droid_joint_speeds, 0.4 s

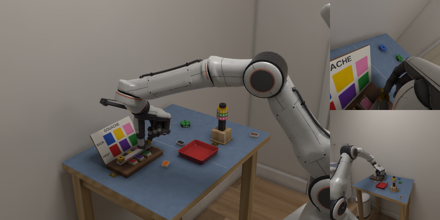R joints -29 28 82 -65 91 78, 663 177 38, 0 0 -100, 43 -90 0, 7, tips 24 45 153, 27 86 155, 9 61 99, -14 57 88, -30 56 80. Torso joints 340. Camera -340 874 739, 72 -56 -42, -62 -78 -3

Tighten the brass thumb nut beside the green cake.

[0.00, 0.17, -0.26, -0.09, 0.42, 0.09, 1.00, 0.000, 0.004, -0.002, 0.001, -0.004, -0.001, 0.001, 0.000, -0.013, -0.002, 0.003, -0.012, -0.002, 0.002, -0.010, 0.000]
